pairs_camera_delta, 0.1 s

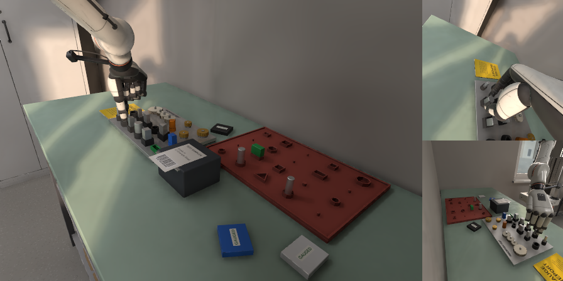R -292 -96 878, -4 88 47, -13 -47 88, 7, tips 22 45 176, 22 83 178, 9 65 89, -15 61 80, -31 59 72. Base. Camera 394, 3 -89 -46

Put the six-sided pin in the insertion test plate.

position x=+0 y=+0 z=+0 grip=+3 thumb thumb_x=+0 thumb_y=-3 thumb_z=+0 index index_x=+0 index_y=+3 index_z=+0 middle middle_x=+0 middle_y=-1 middle_z=+0 ring ring_x=+0 ring_y=+0 ring_z=+0 little little_x=+1 little_y=+0 little_z=+1 | base forward=+0 left=+0 turn_left=+0.0
